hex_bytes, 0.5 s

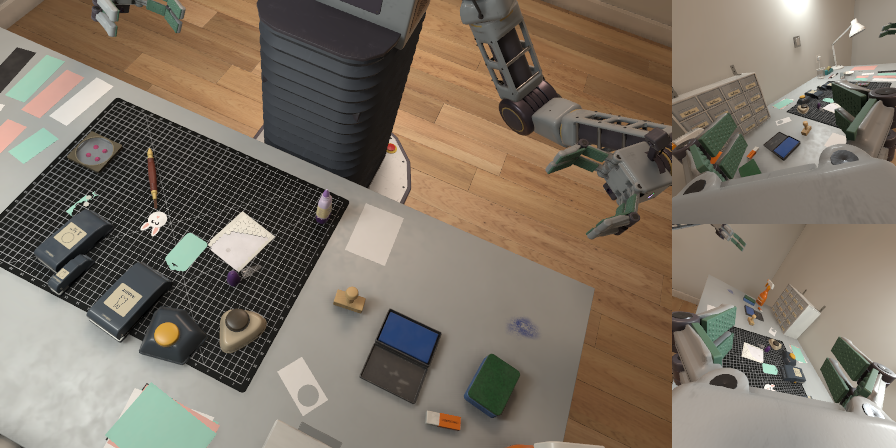R -272 622 757, 60 7 -79, -73 -35 -59, 112. L 430 619 434, -93 7 -36, -36 -6 93, 112. Camera 929, 8 86 50, 100 -9 0

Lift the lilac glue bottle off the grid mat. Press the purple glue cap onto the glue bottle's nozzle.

70387BA8E8C66A484C0026AF9959757B977D826000
